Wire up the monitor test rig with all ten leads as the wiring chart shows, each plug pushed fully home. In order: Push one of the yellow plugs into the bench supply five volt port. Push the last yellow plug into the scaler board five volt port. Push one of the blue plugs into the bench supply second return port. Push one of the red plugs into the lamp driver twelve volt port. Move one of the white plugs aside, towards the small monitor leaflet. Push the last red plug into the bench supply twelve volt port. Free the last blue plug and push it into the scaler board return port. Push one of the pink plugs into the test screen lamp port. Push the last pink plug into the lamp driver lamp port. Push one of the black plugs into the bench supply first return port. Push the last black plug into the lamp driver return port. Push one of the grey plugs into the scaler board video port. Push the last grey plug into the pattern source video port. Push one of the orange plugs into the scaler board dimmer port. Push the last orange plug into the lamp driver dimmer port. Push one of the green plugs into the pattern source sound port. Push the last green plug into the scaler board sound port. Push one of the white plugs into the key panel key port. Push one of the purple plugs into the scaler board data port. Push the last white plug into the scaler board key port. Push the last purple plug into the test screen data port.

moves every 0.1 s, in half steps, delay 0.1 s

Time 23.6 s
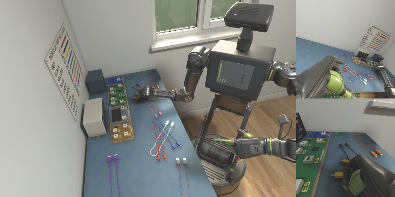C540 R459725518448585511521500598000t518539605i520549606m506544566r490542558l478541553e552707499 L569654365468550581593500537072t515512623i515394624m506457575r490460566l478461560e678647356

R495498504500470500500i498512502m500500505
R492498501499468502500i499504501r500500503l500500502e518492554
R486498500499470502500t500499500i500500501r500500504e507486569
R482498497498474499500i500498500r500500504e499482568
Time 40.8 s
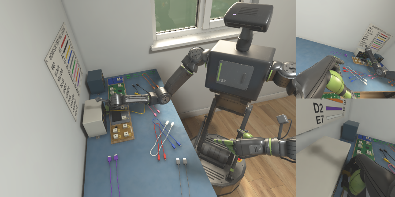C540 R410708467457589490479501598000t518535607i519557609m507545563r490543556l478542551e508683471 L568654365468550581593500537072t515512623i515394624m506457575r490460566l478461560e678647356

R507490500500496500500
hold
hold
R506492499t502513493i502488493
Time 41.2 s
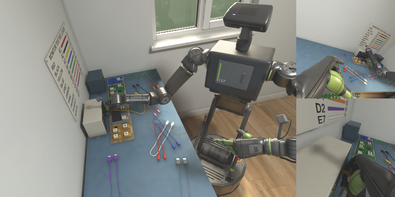C540 R410708468457590489476501597000t518535607i518557609m507545563r490543556l478542551e509684472 L568654365468550581593500537072t515512623i515394624m506457575r490460566l478461560e678647356

R503492500t499500500i500499500
Rt500498500i500502500
Rt500495501i500504500
R504494501t500493499i499507498m500499503r500499502l500499501
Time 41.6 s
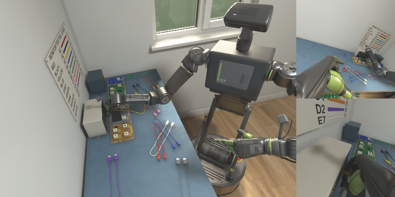C540 R410707467457589489476501597003t518534607i518560610m507545563r490543556l478542551e509684472 L569654365468550581593500537072t515512623i515394624m506457575r490460566l478461560e678647357

R504494501t500496500m500500506r501497503l501498505
R508492503t500499499i500503499m500499507r500499505l500499503
R512486504m500500506r500499503l501499505
R518476506i500499500m500500505r500500502l500499504
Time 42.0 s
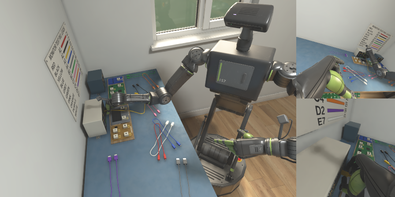C540 R411706468457589489476501597010t518529607i518565608m507544570r490541560l478540555e509684472 L569654365468550581593500537072t515512623i515394624m506457575r490460566l478461560e678647356

R521470505r500500502e504508508
R517478504r500500502l500499502
Rr500500502l501500501
Rr500500502l501500501
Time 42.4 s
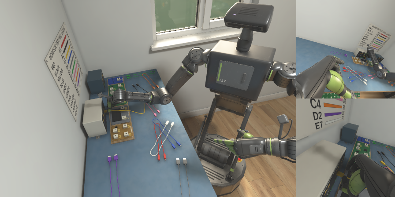C540 R414701468457589489476501597010t518530606i517565608m507544574r490541563l478539559e510686473 L569654365468550581593500537072t515512623i515394624m506457575r490460566l478461560e678647356

Rr500500502
R504496501r500500502
R525488506
R550478513500502500500
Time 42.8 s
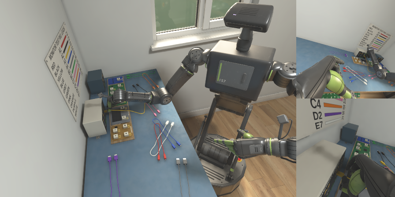C540 R415701468457589489476501597010t518530606i517565608m507544574r490541565l479539559e510686473 L569654365468550581593500537072t515512623i515394624m506457575r490460566l478461560e678647356

R578466518500506500500
R598460525500512500500e550534496
R608462535502520501500e563532466
R609472548503528500500e563528466
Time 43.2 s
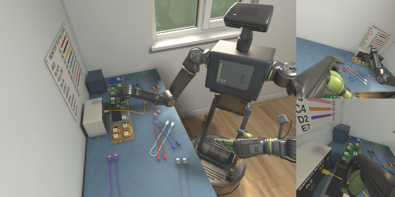C540 R432695473456589491482501598010t518530606i517565608m507544574r490541565l479539559e518693474 L569653365468550581593500537072t515512623i515394624m506457575r490460566l478461560e678647356

R599494568503534500500
R581514587503538502500
R562532600503540502500
R550544606502542504500
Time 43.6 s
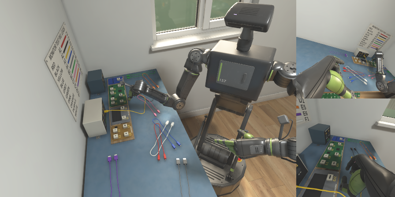C540 R452695488454589503506499600010t518530606i517565608m507544574r490541565l479539559e531700473 L569654365468550581593500537072t515512623i515394624m506457575r490460566l478461560e678647356

R544550607503540507500e539522538
R541550605503536507500e538520539
R540552599503532507500e539518535
R537554590501526506500e540514531
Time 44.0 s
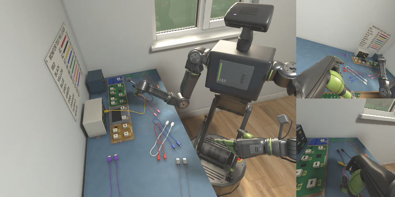C540 R460706511453586517534500594010t518530606i517565608m507544574r490541565l479539559e540704480 L569654365468550581593500537072t515512623i515394624m506457575r490460566l478461560e678647356

R530546575502516504500
R523538558500510503500
R514520532
R505506511
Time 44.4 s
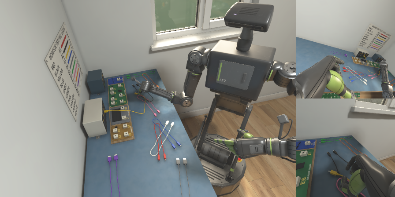C540 R466716526452585523544501590010t518530606i517565608m507544574r490541565l479539559e548707486 L569654365468550581593500537072t515512623i515394624m506457575r490460566l478461560e678647356

hold
hold
R479504509
R457514519
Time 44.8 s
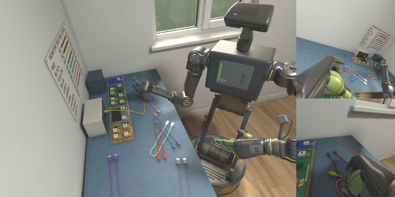C540 R465716526452585523544500590010t518530606i517565608m507544574r490541565l479539559e547707487 L569654365468550581593500537072t515512623i515394624m506457575r490460566l478461560e678647356

R449526523500498500500
R457536519
R476532510
R492520504
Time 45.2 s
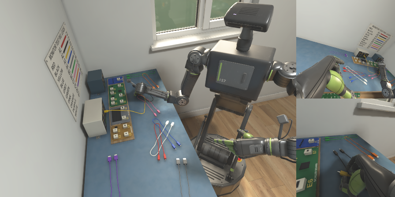C540 R456722530453585523543500590010t518530606i517565608m507544574r490541565l479539559e542706488 L569654365468550581593500537072t515512623i515394624m506457575r490460566l478461560e678647356

R502512501
R504508501
hold
hold
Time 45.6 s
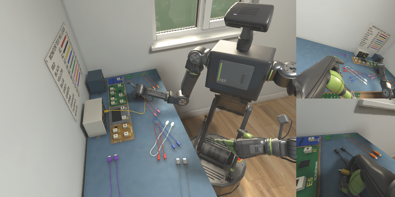C540 R456725530452585523543500590010t518530606i518564608m507544574r490541565l479539559e542706488 L569654365468550581593500537072t515512623i515394624m506457575r490460566l478461560e678647356

Rt499505500i500495500
Ri501495500
Ri501494500
Rt500502500i501494500
Ri501494500
